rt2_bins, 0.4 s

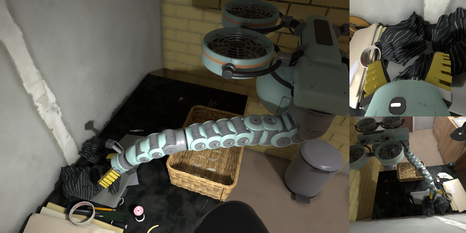R 534 -612 69, 34 -73 -59, -94 -32 -14, 80. Camera 892 -209 818, -67 -25 -70, -35 94 0

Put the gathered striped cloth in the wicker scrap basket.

0 128 128 110 128 128 128 25
